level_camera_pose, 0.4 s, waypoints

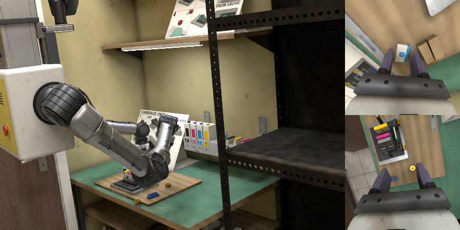R -115 494 1680, -33 82 46, 81 -1 59, 62. L -212 627 1957, -1 99 -17, -100 0 4, 41. Base. Camera 678, -2 20 98, 99 10 0
R471624670467582546581499559062 L447657739499599483400500504041 B500500500

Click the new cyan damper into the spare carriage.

R471624670466582546580499560062 L447662739499599483400500504025 B500499500
